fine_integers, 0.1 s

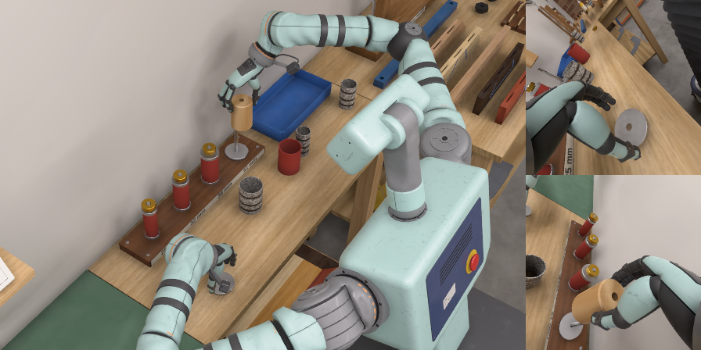R 593 -181 211, -1 1 -100, 55 83 0, 44, tips 13 9 104, 17 66 105, 3 66 105. L 419 131 36, 1 -1 -100, -13 99 -1, 69, tips 12 1 104, 18 -80 106, 3 -80 106. Base. Camera -168 884 1350, 38 -58 -72, -82 -57 3
59331,-18075,21091,-9018,-29957,-106,4423,1268,926,10438,1735,6583,10519,294,6635,10527,41886,13129,3596,-2086,31273,-181,6879,1242,134,10435,1756,-8040,10556,327,-7970,10558,0,0,0

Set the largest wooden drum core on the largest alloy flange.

61526,-19688,20828,-9822,-29782,-67,2936,1309,2649,10162,1694,5476,10340,351,5934,10332,41848,13155,3569,-2088,31279,-172,6876,1246,140,10434,1727,-8038,10548,331,-7991,10559,-1,0,3
